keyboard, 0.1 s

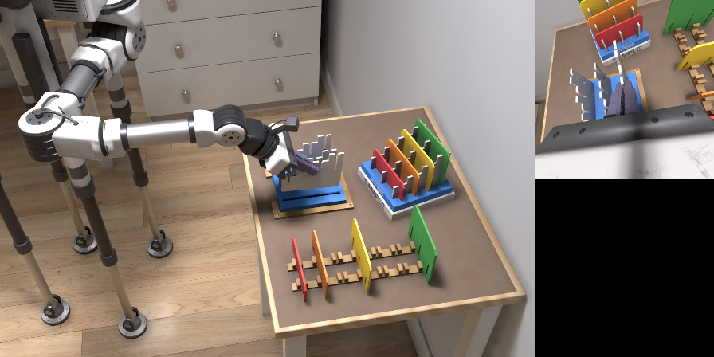R 63 971 971, 74 66 12, 16 0 -99, 3. Base. Camera 1881, -2 72 70, 100 3 0

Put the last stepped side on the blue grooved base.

> f5 x3
